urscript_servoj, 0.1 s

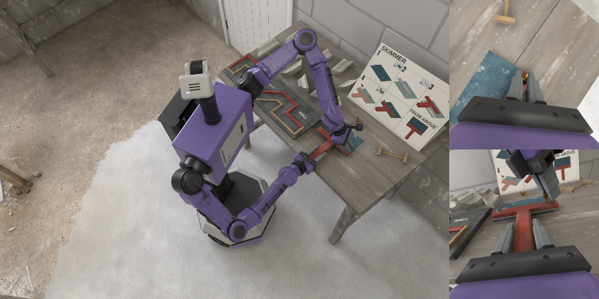R joints 40 13 98 93 -12 13 48, 421 231 868, 35 92 -17, 93 -36 0, 37. L joints 128 60 32 119 52 54 53, 528 291 896, 47 1 -88, 2 -100 0, 13. Torso joints 743. Base. Camera 577 -523 2266, -35 36 -87, 86 49 -14
servoj([0.7019, 0.2236, 1.7024, 1.6255, -0.2137, 0.2335, 0.8392]) # right
rq_move(153) # right
servoj([2.2394, 1.0403, 0.5645, 2.0696, 0.9160, 0.9365, 0.9252]) # left
rq_move(219) # left
set_torso([0.743])
set_base([0.000, 0.000, 0.0000])

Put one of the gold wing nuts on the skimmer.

servoj([0.7035, 0.2235, 1.7010, 1.6255, -0.2127, 0.2340, 0.8392]) # right
rq_move(255) # right
servoj([2.2326, 1.0394, 0.5644, 2.0675, 0.9104, 0.9319, 0.9308]) # left
rq_move(255) # left
set_base([0.000, 0.000, -0.0001])
